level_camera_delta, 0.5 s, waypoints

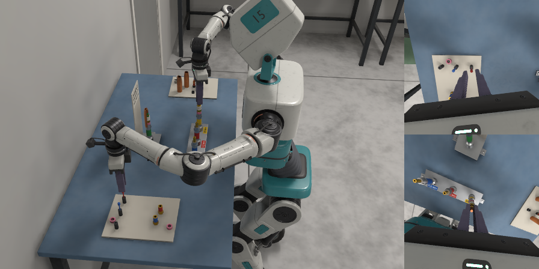R -2 991 1489, 0 100 0, -18 0 98, 11. L -277 1070 1050, 0 100 0, -8 0 100, 24. Base. Camera 2008, 1 62 78, 100 -1 0

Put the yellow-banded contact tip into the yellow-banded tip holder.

R500502501500599500489 L500500500 B500500500
